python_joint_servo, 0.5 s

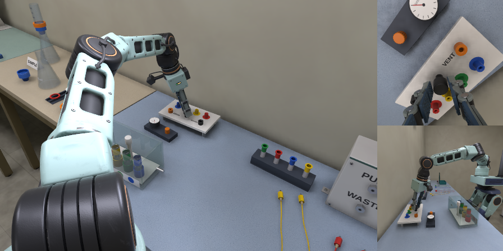R joints 126 -83 120 47 50 62 51, 663 333 841, 26 -16 -95, 55 84 1, 31. Torso joints 391. Base. Camera -39 -191 1443, 64 46 -62, 60 -80 2
arm.servo_j([2.202, -1.453, 2.088, 0.817, 0.878, 1.079, 0.892])
arm.gripper.move(0.031)
torso.move(0.391)
base.move(0.000, 0.000, 0.000)

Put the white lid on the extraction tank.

arm.servo_j([2.201, -1.452, 2.088, 0.817, 0.878, 1.081, 0.892])
arm.gripper.move(0.000)
